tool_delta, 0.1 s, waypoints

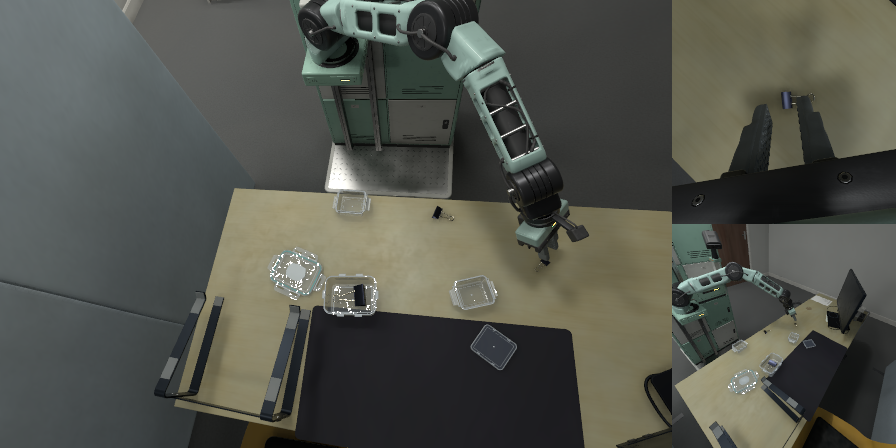R 336 843 261, 34 88 -32, -68 0 -73, 24. Camera 908, -16 91 39, 99 17 0

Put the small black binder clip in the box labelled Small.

R500501535496501509500
